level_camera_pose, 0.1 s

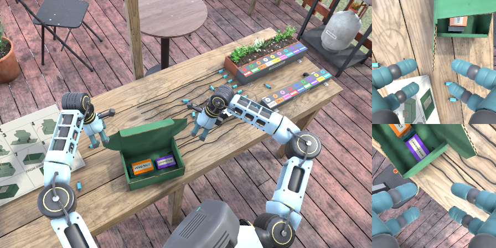R 108 966 632, -30 95 -2, 28 11 95, 39, tips 19 -28 112, 19 28 112, -19 28 112, -19 -28 112. L -253 951 584, 19 98 6, 35 -1 -94, 39, tips 18 27 112, 19 -27 112, -19 -28 112, -19 27 112. Base. Camera 1171, 6 82 57, 100 -7 0
R527742408470595498528511595039t500500500i500500500m500500500r500500500 L437738396519598506535499406039t500500500i500500500m500500500r500500500 B500500500

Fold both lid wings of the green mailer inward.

R525738417475597494495505600039t500499500m500501500
